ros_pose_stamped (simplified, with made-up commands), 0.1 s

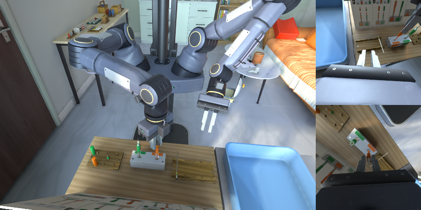R 556 34 900, 0 0 -100, -78 63 0, 18. L 470 212 907, 74 -21 -64, -27 -96 0, 15. Base. Camera 968 84 1401, -78 -8 -62, -11 99 0
right_pose: {position: {x: 0.5561, y: 0.0341, z: 0.8998}, orientation: {x: 0.429, y: -0.903, z: -0.001, w: 0.002}}
right_gripper: {position: 0.0181}
left_pose: {position: {x: 0.4697, y: 0.2117, z: 0.9068}, orientation: {x: 0.898, y: -0.124, z: 0.419, w: 0.057}}
left_gripper: {position: 0.0155}
base: {forward: 0.0000, left: 0.0000, turn_left: 0.000}

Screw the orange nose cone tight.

right_pose: {position: {x: 0.5561, y: 0.0343, z: 0.8998}, orientation: {x: 0.428, y: -0.904, z: -0.001, w: 0.001}}
right_gripper: {position: 0.0081}
left_pose: {position: {x: 0.4698, y: 0.2119, z: 0.9067}, orientation: {x: 0.898, y: -0.124, z: 0.419, w: 0.057}}
